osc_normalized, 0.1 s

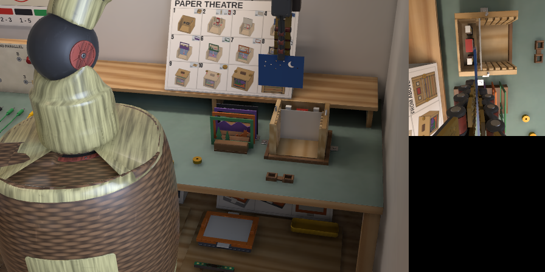R 527 -471 1084, 0 1 -100, -97 26 0, 2. Base. Camera -913 -274 1708, 85 2 -52, -1 -100 -5

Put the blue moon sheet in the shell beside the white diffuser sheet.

[-0.075, -0.086, -0.052, 0.000, 0.000, 0.000, 1.00, 0.000, 0.000, 0.000]
